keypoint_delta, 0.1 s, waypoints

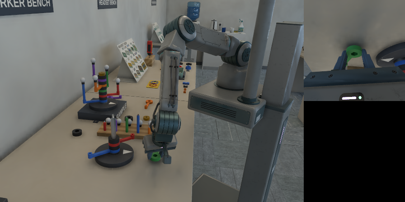R 28 539 790, -13 86 49, -96 1 -27, 37. Base. Camera 563, 1 37 93, 100 -3 0

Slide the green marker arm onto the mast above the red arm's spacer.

R487470500491501496510500502 B500500500
